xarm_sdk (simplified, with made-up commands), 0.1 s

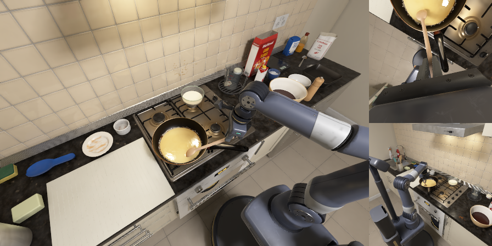R 385 161 245, 9 11 -99, 78 -63 0, 12. Base. Camera 137 483 792, 56 -29 -78, -47 -88 -1
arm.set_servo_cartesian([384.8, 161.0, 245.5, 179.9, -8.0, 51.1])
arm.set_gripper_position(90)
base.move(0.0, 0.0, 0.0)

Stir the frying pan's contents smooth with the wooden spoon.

arm.set_servo_cartesian([384.8, 193.0, 245.2, 180.2, -8.1, 51.1])
arm.set_gripper_position(0)
base.move(0.0, -0.1, 0.0)
